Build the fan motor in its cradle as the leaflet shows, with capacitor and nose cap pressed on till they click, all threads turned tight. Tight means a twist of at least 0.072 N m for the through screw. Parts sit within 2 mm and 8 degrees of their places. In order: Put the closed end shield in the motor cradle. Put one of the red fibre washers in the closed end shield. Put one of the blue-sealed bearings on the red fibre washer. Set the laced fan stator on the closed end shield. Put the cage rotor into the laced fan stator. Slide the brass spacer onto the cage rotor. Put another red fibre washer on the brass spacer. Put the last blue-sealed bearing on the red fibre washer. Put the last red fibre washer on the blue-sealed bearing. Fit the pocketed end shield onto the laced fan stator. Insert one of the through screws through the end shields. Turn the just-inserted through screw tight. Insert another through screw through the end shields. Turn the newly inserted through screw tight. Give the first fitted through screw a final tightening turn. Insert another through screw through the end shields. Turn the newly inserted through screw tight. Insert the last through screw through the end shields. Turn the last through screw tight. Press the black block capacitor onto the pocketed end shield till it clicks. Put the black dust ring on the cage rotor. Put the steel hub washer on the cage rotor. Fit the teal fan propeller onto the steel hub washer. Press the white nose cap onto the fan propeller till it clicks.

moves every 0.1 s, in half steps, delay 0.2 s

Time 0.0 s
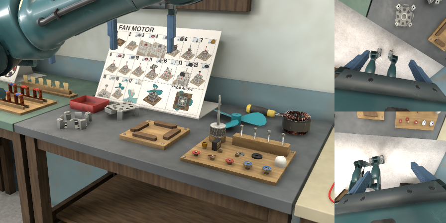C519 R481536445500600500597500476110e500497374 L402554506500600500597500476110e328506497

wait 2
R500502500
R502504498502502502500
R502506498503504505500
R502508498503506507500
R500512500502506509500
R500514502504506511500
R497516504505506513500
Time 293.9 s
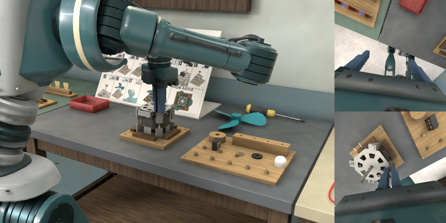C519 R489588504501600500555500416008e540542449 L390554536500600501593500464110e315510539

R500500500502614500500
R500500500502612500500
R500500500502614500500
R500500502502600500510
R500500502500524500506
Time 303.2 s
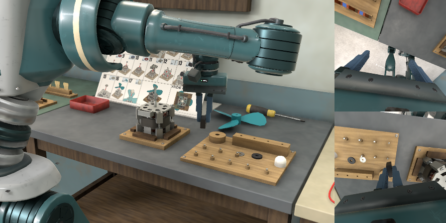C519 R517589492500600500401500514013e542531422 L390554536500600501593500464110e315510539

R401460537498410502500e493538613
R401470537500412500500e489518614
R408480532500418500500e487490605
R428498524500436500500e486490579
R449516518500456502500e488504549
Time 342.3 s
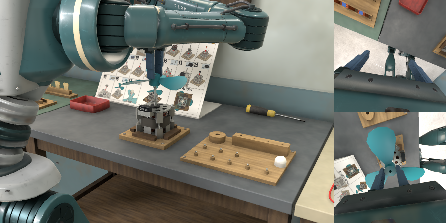C519 R486566516500600500448500415031e538526465 L390554536500600501593500464110e315510539

R500502500
R500506500
R500510500
R500512500
R500500500
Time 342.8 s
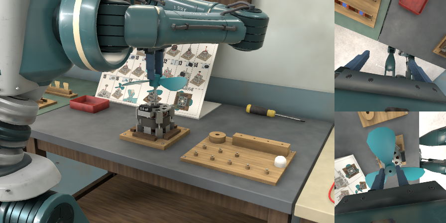C519 R486567516500600500448500414031e538526465 L390554536500600501593500464110e315510539

hold
hold
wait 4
R500496498
R500492498
R500492500
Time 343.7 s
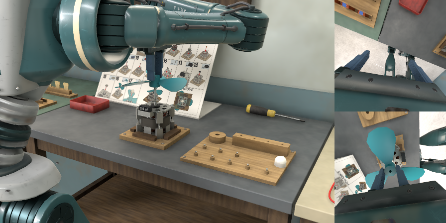C519 R486568516500600500448500414031e538526464 L390554536500600501593500464110e315510539

hold
hold
hold
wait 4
R500500500500502500500
R500500502
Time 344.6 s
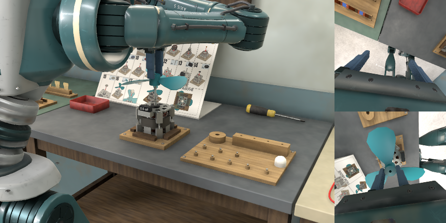C519 R486566516500600500448500414031e538526465 L390554536500600501593500464110e315510539

hold
R500502500
R500506500
R500510500
R500512500
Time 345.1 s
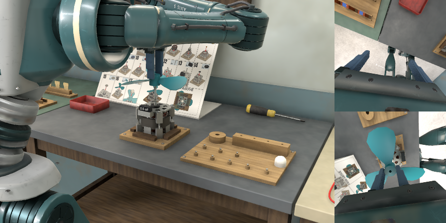C519 R485567516500600500448500415031e538526465 L390554536500600501593500464110e315510539

R500512498
R500500500
hold
hold
hold
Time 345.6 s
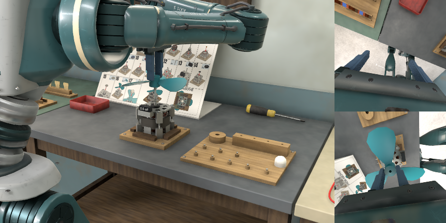C519 R485567516500600500448500415031e538527465 L390554536500600501593500464110e315510539

hold
hold
R500496498
R500492498
R500492500
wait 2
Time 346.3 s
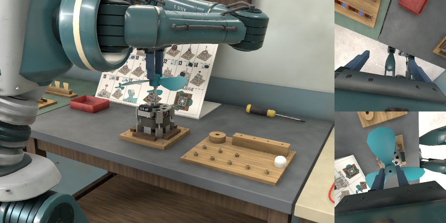C519 R485567516500600500448500415031e538526465 L390554536500600501593500464110e315510539

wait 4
R500500498
hold
R502500498
hold
R500502500
R500506500
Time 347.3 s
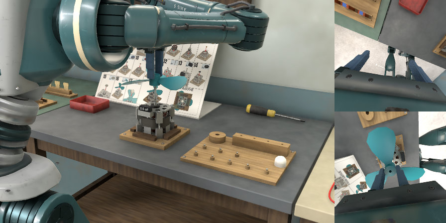C519 R486566516500600500448500415031e538526464 L390554536500600501593500464110e315510539

R500510500
R500512500
R500512498
R500510498
R500510500
